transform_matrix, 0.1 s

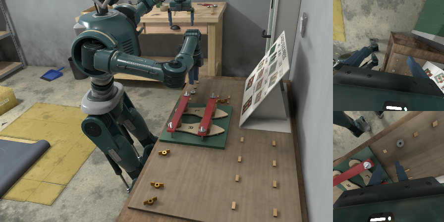R 397 34 122, -1 0 -100, 39 92 0, 36. L 306 401 287, 0 1 -100, 99 -12 -1, 110. Base. Camera 507 -1203 730, -17 83 -53, 99 15 -8
right matrix: -0.921 0.389 -0.005 0.397 0.389 0.921 -0.001 0.034 0.004 -0.003 -1.000 0.122; gripper: 0.036
left matrix: 0.122 0.993 -0.005 0.306 0.993 -0.122 0.007 0.401 0.007 -0.006 -1.000 0.287; gripper: 0.110
base: 0.000 0.000 0.000

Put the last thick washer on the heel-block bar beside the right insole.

right matrix: -0.921 0.389 -0.005 0.388 0.389 0.921 -0.001 0.081 0.004 -0.003 -1.000 0.088
left matrix: 0.122 0.993 -0.005 0.306 0.993 -0.122 0.006 0.401 0.006 -0.006 -1.000 0.287
